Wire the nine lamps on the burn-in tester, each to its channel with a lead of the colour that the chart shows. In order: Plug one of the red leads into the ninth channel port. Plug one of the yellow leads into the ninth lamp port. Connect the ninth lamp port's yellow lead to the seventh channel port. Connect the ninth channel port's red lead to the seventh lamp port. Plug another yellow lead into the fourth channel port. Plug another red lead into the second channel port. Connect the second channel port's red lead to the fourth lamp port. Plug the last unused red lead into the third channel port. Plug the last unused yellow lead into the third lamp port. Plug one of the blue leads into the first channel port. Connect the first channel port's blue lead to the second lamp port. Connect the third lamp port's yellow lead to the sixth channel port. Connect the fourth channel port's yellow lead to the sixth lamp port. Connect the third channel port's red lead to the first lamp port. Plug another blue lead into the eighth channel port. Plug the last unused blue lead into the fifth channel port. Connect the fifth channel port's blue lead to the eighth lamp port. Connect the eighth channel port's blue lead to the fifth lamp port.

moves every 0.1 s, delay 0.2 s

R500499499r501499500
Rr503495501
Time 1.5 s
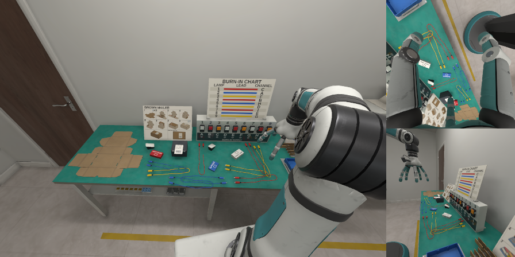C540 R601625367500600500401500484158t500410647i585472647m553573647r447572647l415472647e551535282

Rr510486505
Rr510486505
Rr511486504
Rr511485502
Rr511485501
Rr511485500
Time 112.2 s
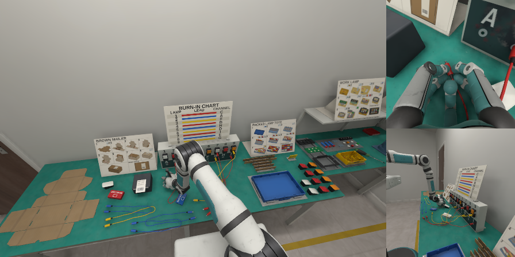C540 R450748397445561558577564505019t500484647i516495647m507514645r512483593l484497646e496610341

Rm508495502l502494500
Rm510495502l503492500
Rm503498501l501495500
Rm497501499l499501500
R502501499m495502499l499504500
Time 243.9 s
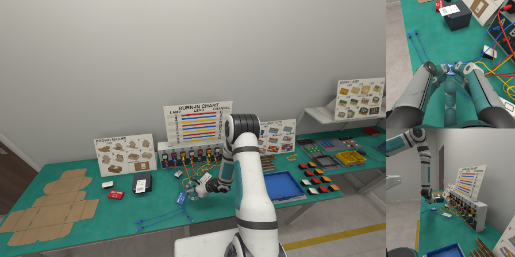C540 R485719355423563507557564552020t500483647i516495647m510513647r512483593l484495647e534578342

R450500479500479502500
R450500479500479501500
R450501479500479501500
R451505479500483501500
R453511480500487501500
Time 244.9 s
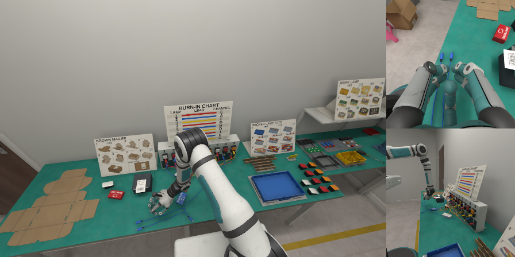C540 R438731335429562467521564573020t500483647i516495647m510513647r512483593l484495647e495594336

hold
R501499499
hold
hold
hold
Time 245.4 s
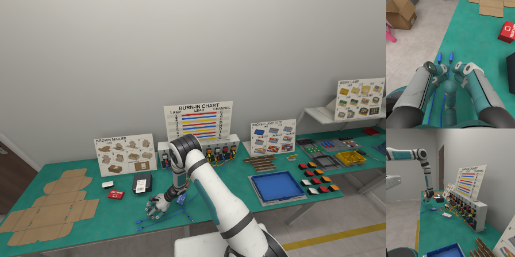C540 R436735334428561467522564573020t500483647i516495647m510513647r512483593l484495647e494597336

hold
hold
hold
R502499500
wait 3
R493503495501499500500
R484507491
R477511488501499500500
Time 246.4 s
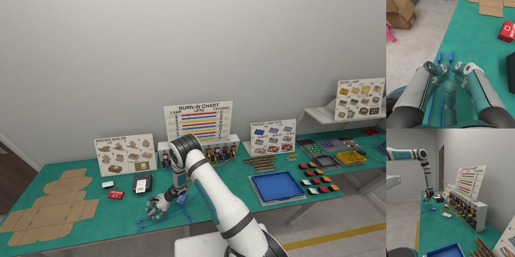C540 R436735334428561468522564574020t500483647i516495647m510513647r512483593l484495647e493598335

R475513488500498500500
R480518489
R487521493
R494519496
R498513498
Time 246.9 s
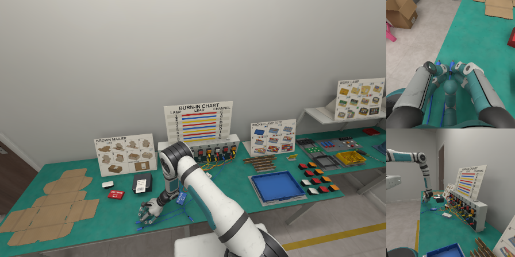C540 R424744328429562466520564574020t500483647i516495647m510513647r512483593l484495647e484607331

R501507499
hold
Rm498503501l498503501
R501500499501500500500m497506502l496505501
Rm496508502l495507502
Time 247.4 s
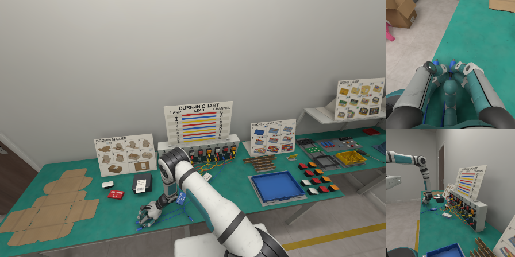C540 R423749328429561466519564574019t500483647i516495647m511511646r512483593l486493646e483611331

Rm495510502l493509502
Rm491497499l505509499
Rm489490492l513509491
Rm490491492l512508491
Rm494498496l504505496
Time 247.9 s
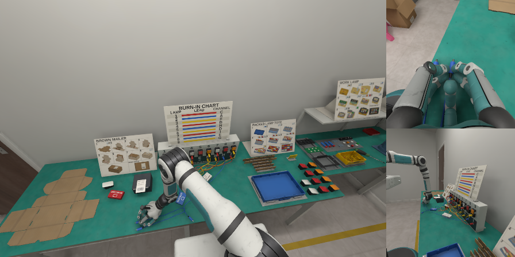C540 R422748328429562466519563575016t500483646i516495647m505508645r512483593l490498645e483611331

Rl502506498
Rm494500498
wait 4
Rm492488490l514503490
hold
hold
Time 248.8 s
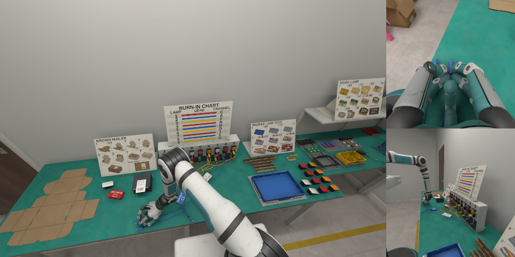C540 R423749328429562466519563575016t500483646i516495647m505509644r512483593l491498644e483611331

Rm491491492l511506492
Rl510507493
hold
hold
hold
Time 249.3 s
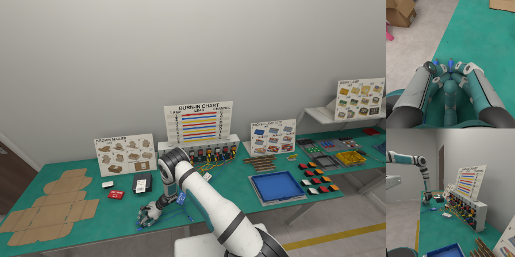C540 R423749328429562466520563575015t500483647i516495647m507506643r512483593l493496642e483611331

hold
R503489500
R506477502
R513467506
R522463509
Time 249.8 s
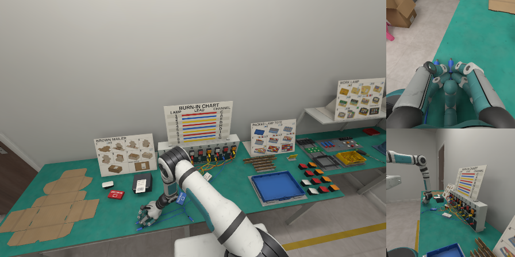C540 R425743329429562466520563575015t500483647i516495647m507506643r512483593l493496643e485606331

R531464514
R537468516499502500500
R539471516499509500500
R538473515500517500500
R539474515500523500500
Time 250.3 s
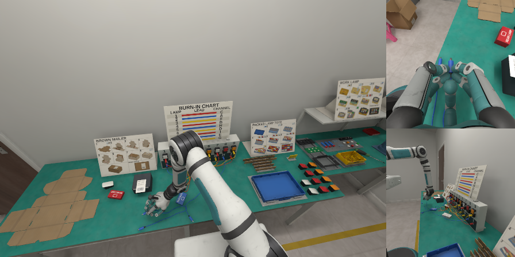C540 R440727336427562471524564573015t500483647i516495647m507506643r512483593l493496643e498589335

R541475516500527500500
R544480517500528500500
R546485518500528500500
R547489519500529500500
R547492520500529499500
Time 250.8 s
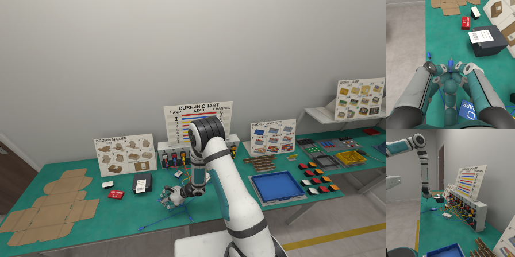C540 R462715346422562508556564553015t500483647i516495647m507506643r512483593l493496643e514575335

R547493519500528499500
R547493520500528500500
R547494520500529500500
R546494520500529499500
R545493521501529499500
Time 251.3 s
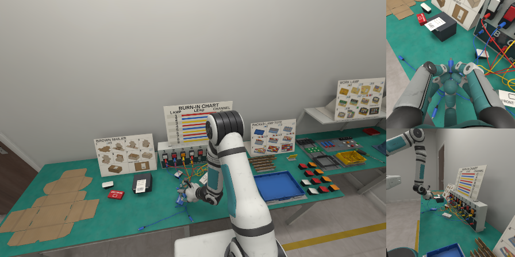C540 R490711360440563549576564513015t500483647i516495647m507506643r512483593l493496643e526571336

R545493523501529499500
R540497528500529500500
R533501535500528500500
R523504540500527499500
R514506542500525499500
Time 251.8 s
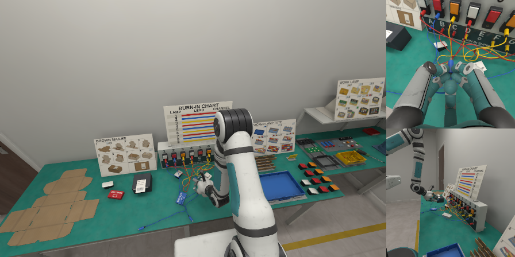C540 R512710376473563573573563473015t500483647i516495647m507506643r512483593l493496643e529569336

R510508543501516500500
R510508541501507500500
R510506535
R507504524
R503501512
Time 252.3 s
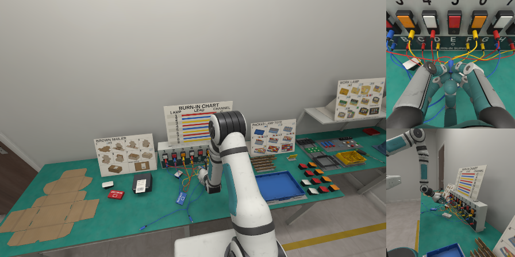C540 R518714395488563577566563459015t500483647i516495647m507506643r512483593l493496643e528573338

R501500503
hold
hold
R501499500
hold
hold
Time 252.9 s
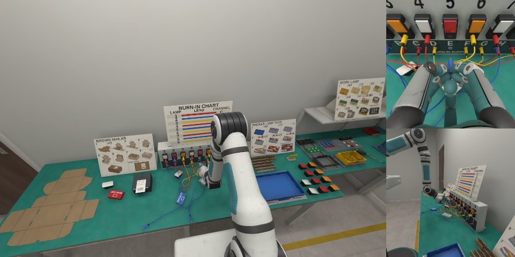C540 R519715399488563577566563459015t500483647i516495647m507506643r512483593l493496643e528574339

hold
R499502510
R497507522
R495513535
R494518540
